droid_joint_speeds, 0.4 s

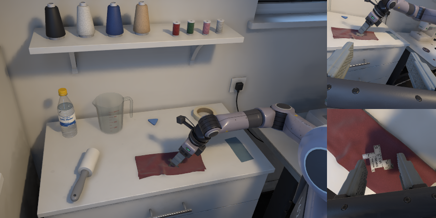R joints 76 50 -77 103 -120 78 54, 538 -256 37, 45 -1 -89, -1 -100 1, 54. L joints 11 28 0 124 -77 70 -37, 380 122 158, 19 -98 -7, -97 -20 13, 94. Torso joints 334. Camera 247 466 772, 38 -74 -56, -87 -49 5

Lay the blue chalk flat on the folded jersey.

[0.08, -0.01, 0.08, -0.40, -0.21, -0.17, -0.11, 0.28, 0.00, 0.00, 0.00, 0.00, 0.00, 0.00, 0.00, 0.00, 0.000]
